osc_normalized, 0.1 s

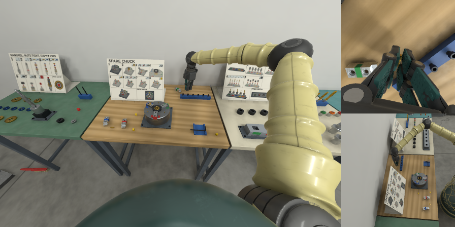R 872 -370 916, 1 -1 -100, -98 -20 -1, 7. Base. Head -15 45. Camera 129 -22 1426, 68 -18 -71, -26 -97 0

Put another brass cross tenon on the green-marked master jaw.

[-0.074, 0.092, 0.062, 0.008, 0.006, 0.169, 0.99, 0.000, 0.000, 0.000, 0.000, 0.000]
